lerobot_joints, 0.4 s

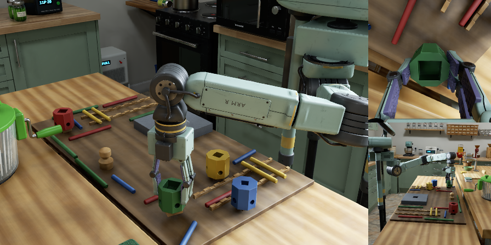R joints -33 102 80 92 77 100 101, 738 -133 86, 0 0 -100, -30 95 0, 55. Torso joints 602. Base. Camera 1347 369 621, -72 -55 -43, -61 80 -1
{"j1.pos": -33.0, "j2.pos": 102.3, "j3.pos": 79.6, "j4.pos": 92.3, "j5.pos": 77.0, "j6.pos": 99.5, "j7.pos": 101.2, "grip.pos": 46, "t1.pos": 601.9, "forward.pos": 0.0, "left.pos": 0.0, "turn_left.pos": 0.0}

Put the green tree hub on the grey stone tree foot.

{"j1.pos": -30.4, "j2.pos": 105.1, "j3.pos": 76.9, "j4.pos": 100.6, "j5.pos": 72.6, "j6.pos": 99.4, "j7.pos": 87.2, "grip.pos": 39, "t1.pos": 601.9, "forward.pos": -0.1, "left.pos": 0.0, "turn_left.pos": 0.0}
